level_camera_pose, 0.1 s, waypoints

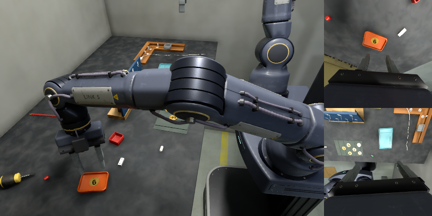R 70 232 874, 0 100 0, 14 0 99, 110. L -222 486 318, 9 95 -30, 95 1 30, 47. Camera 577, -4 66 75, 100 5 0
R517558468500600500514500599110 L445621330509595470595501530047

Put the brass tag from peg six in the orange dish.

L450614329510595471595500530110
